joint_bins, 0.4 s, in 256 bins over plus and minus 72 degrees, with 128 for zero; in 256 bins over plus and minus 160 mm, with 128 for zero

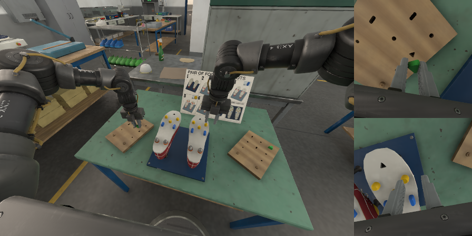R joints 116 8 -114 92 -69 25 1, 539 -80 190, 0 0 -100, -14 -99 0, 29. L joints 105 37 -122 96 -66 9 -28, 546 318 75, 1 0 -100, 7 -100 0, 19. Torso joints 674. Base. Camera 130 15 592, 70 11 -71, 16 -99 0

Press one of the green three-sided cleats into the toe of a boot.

126 147 125 138 126 120 142 68 139 116 134 126 119 141 148 0 128 128 128 128
